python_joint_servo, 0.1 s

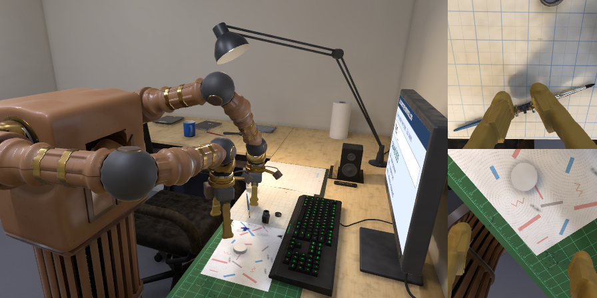R joints 91 -3 81 83 92 81 -133, 407 101 880, -1 0 -100, 63 -77 -1, 100. L joints 111 -8 -40 104 75 -41 116, 411 407 797, -1 0 -100, 27 -96 0, 19. Torso joints 371. Camera 695 -581 1350, -36 87 -33, 93 38 0
right.servo_j([1.595, -0.060, 1.408, 1.449, 1.604, 1.409, -2.324])
right.gripper.move(0.100)
left.servo_j([1.936, -0.133, -0.691, 1.813, 1.316, -0.719, 2.016])
left.gripper.move(0.019)
torso.move(0.371)

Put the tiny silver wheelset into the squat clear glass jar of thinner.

left.servo_j([1.998, -0.096, -0.761, 1.829, 1.240, -0.776, 2.004])
left.gripper.move(0.013)
